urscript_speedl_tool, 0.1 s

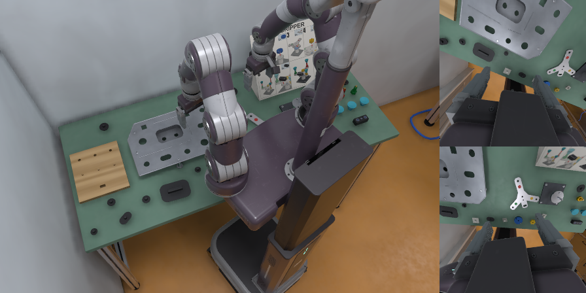R 142 1039 942, 0 100 0, 79 0 62, 94. L -86 1060 792, 0 100 0, 79 0 62, 94. Base. Camera 1365, 0 85 53, 100 0 0

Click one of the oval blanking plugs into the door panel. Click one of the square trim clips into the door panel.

speedl(in_tool([0.000, 0.082, 0.058, 0.00, -0.02, 0.00]), a=5) # right
rq_move(109) # right
speedl(in_tool([-0.007, -0.089, 0.057, 0.01, -0.02, -0.09]), a=5) # left
rq_move(109) # left
set_base([0.000, 0.000, 0.00])
